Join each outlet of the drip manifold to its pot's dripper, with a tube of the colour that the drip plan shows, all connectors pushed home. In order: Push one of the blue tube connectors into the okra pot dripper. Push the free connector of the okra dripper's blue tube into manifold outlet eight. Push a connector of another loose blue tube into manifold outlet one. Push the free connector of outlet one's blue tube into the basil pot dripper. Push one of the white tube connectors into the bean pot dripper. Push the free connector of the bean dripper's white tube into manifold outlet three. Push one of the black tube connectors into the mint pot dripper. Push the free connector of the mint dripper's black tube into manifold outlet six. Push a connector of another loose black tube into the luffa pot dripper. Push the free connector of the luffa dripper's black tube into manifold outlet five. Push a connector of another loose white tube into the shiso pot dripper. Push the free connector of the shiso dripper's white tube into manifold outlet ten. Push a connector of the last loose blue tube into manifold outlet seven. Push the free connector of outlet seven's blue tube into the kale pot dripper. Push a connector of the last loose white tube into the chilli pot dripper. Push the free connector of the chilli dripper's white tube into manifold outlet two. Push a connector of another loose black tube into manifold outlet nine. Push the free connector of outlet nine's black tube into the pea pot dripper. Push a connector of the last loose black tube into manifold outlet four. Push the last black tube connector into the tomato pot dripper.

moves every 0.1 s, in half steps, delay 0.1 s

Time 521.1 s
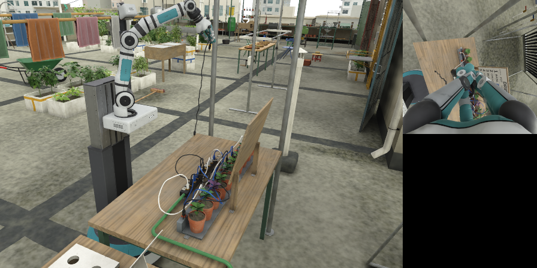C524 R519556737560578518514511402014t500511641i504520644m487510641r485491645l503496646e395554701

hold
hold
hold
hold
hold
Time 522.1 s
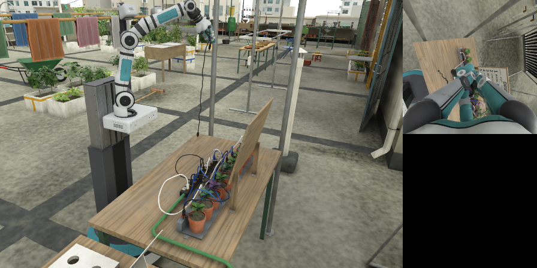C524 R519556737560578518514511402014t500511641i504520644m487510641r485491645l503496646e395554701

hold
hold
hold
hold
hold
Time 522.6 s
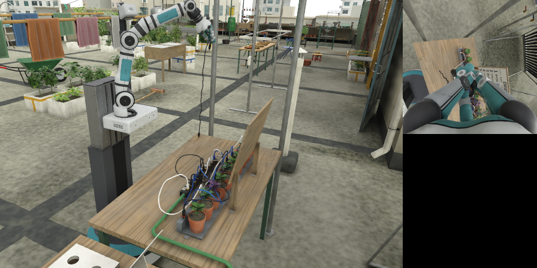C524 R519556737560578518514511402014t500511641i504520644m487510641r485491645l503496646e395554701

hold
hold
hold
hold
hold
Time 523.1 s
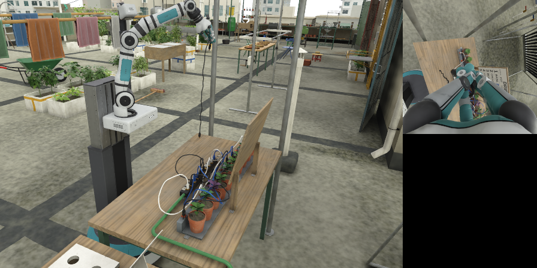C524 R519556737560578518514511402014t500511641i504520644m487510641r485491645l503496646e395554701

hold
hold
hold
hold
hold
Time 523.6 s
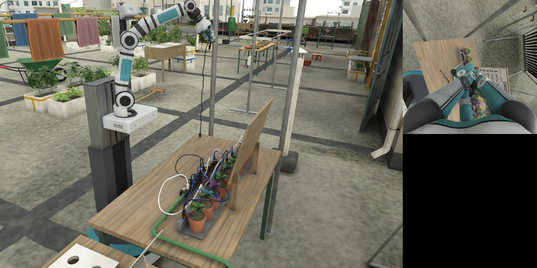C524 R519556737560578518514511402014t500511641i504520644m487510641r485491645l503496646e395554701

hold
hold
hold
hold
R488498454500508502500
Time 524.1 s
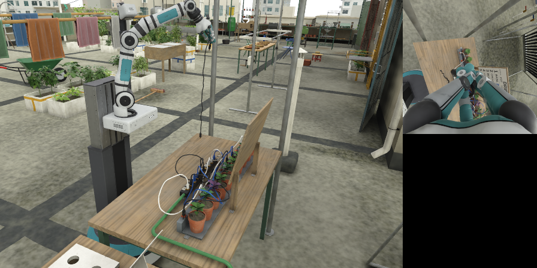C524 R519556737560578518514511402014t500511641i504520644m487510641r485491645l503496646e395554701

R476500405499518504500
R466498365500526502500
R460500348500532502500
R458500341500534502500
R455502342498536502500
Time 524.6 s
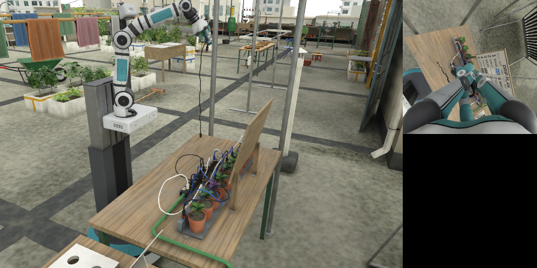C524 R512556706560579505493512401014t500511641i504520644m487510641r485491645l503497646e383553697

R450502346498538502500
R446502347498538502500
R442502346498538502500
R438502347500540502500
R433502352500540502500
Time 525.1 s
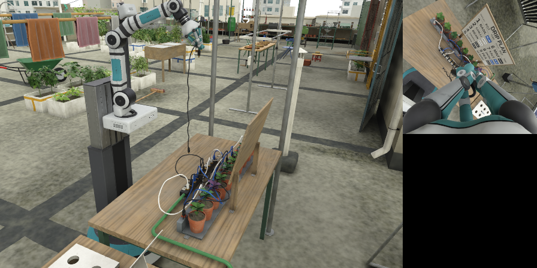C524 R499557664558580485460511409014t500511641i504520644m487510641r485491645l503497646e375554700

R428502355498540502500
R423502356498540502500
R419502357500540502500
R417504359500540502500
R417504365500540502500
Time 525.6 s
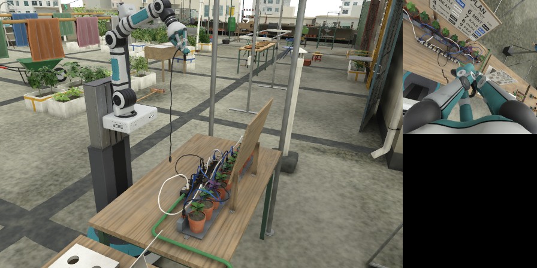C524 R481558629550580467433512426014t500511641i504520644m487510641r485491645l503497646e376554702

R424502381500536502500
R437506404500528502500
R463538445503516507500
R485574482508506510500
R500600508511500513500t500527473i449496447m490460455r542473448l544521446
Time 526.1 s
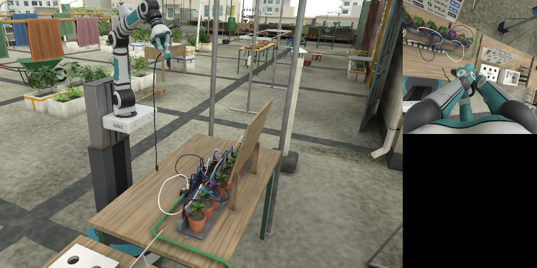C524 R463564601537583458415511448014t500511641i504520644m487510641r485491645l503497646e381553700

R505606524514496511500t500522480i453494459m493463465r539476459l539519458
R518600547518486502500t500517486i459492470m496468474r536481469l533517468
R531590571522478493500t500521481i455494462m494464468r538477462l538519461
R536584580523476487500t500525477i451495454m492462461r541474455l542521453
R537584582526476485500t500528472i448496446m490459454r542472447l545523444
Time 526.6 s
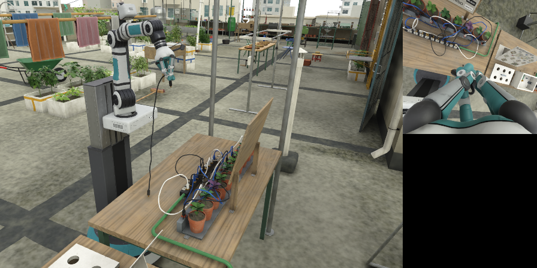C524 R468591613539589476422518440014t500511642i504519644m488510642r485491645l502496647e377554704

R539584580526478485500t500529470i447497442m489459451r543471443l546523440
R542584577526478485500
R540584579526480485500i448496443l545522441
R537584582527484488500m490459452r543472444l544522443
R530582587527486488500
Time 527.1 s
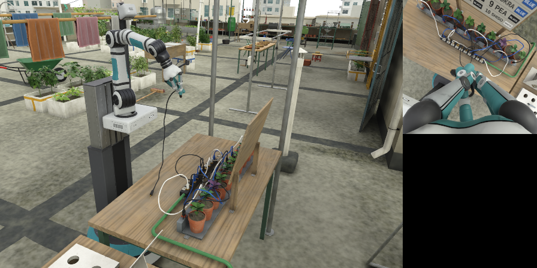C524 R478612634551586502437539433015t500511641i503520644m487509641r484490645l504497646e375554705

R528582588525486489500
R528582588525488489500
R530582587526490492500
R530582585526490494500
R532584585526492495500
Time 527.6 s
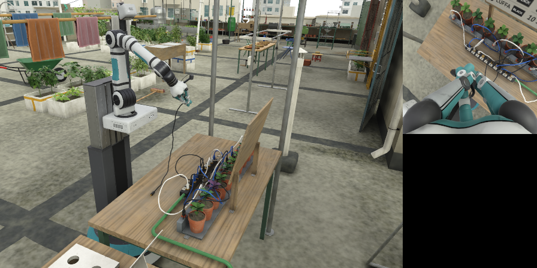C524 R488637661557576530449562440015t500511641i503520644m487509641r484490644l504497646e378553701

R532584585523492499500
R532584585522492501500
R534584585520494500500
R532584585518496502500
R532584587515496505500
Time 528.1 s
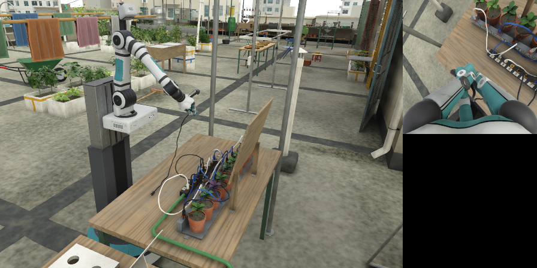C524 R497660685555569548453573450015t500511641i503520644m487509641r484490644l504497646e394554692

R532584587511494505500
R532584587509494504500
R532584585507496506500
R532584585503496507500
R530584587501496504500
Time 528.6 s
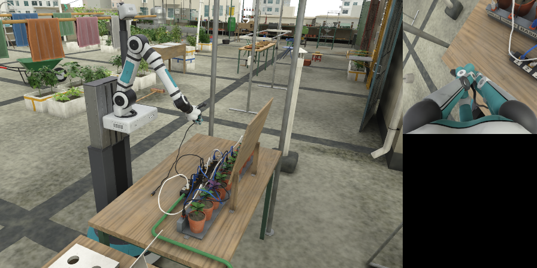C524 R504681707549567556451574454015t500511641i503520643m487509641r484490644l504497646e413559689

R530584587499496504500
R530586585497496503500
R530586585495496503500
R530586585494496501500
R530588585492496500500
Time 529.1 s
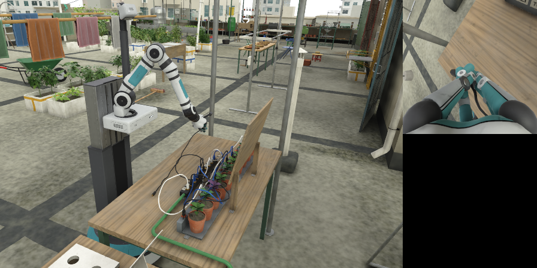C524 R513707733543571556449570450015t500511641i503520643m487509641r484490644l504497646e440574699

R529590582492498500500
R529590582492498500500
R528588578490498498500
R524576565492500498500
R518560549495502497500
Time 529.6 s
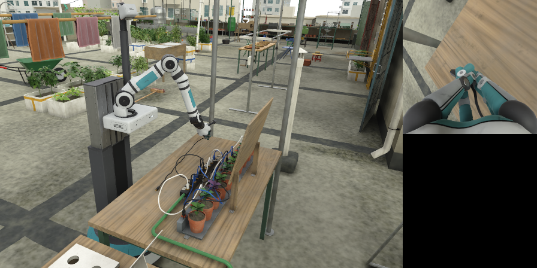C524 R521732754541576551450565443015t500512641i503521643m487509641r484490644l504497646e455593714

R508532526497500497500
hold
Rt500527473i450495448m491461456r543474448l543521447
Rt500522480i454493460m494464466r540477460l538519459
Rt500517486i460492471m497469475r537482470l533517469
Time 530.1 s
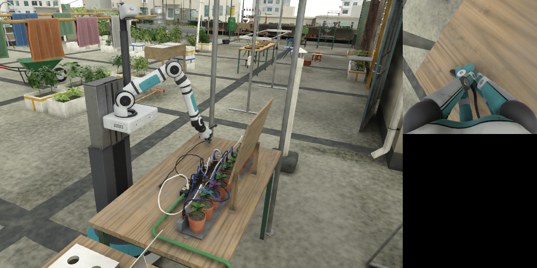C524 R523739759542577549450564442015t500512641i503521643m487509641r484490644l504497646e457597717

Rt500511491i467489480m501474483r533487479l526514478
R498498500t500510493i469489483m502476486r531489482l524514481
Rm502475485l526514479
hold
Ri469492482m500476485r530487481l527514479
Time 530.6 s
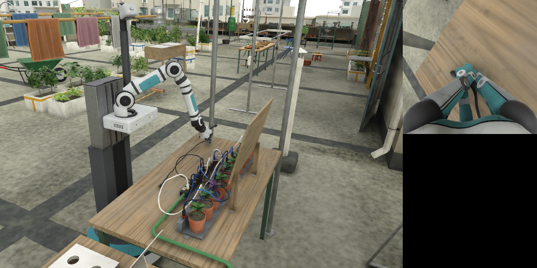C524 R523739759542576549450564442014t500510642i505519645m487510641r484491645l500496648e457597717

Rt500500499i478489489m505483491r524495488l515509488
Rt500480505i498485499m516499501r512513498l492501498
Rt500464505i519476502m525512505r498527502l476496499
Rt500466505i522475502m528514505r495530501l473495500
Rt500472505m526513503r493529500l479501499
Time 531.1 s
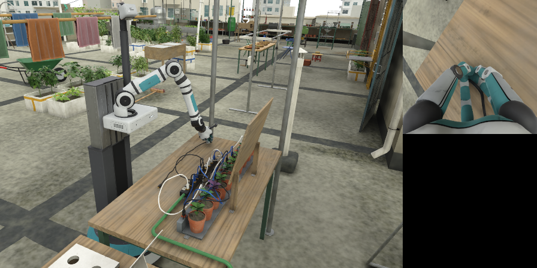C524 R523739759542576549450564442008t500493644i511505646m501516644r486504645l488487648e457597717

Rt500486501i512491500m513507501r497517500l490502499
Rt500495500i505496500m504501501r501506501
Rr503500501
Rr502498501
R498496500
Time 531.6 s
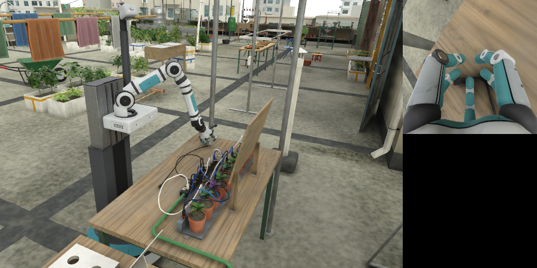C524 R523739759542576549450564442042t500472647i527492646m518524647r483524646l474491646e457597717

R498484500
R498468500
R500456502493494503500
R501450504486486507500
R501452506486484507500
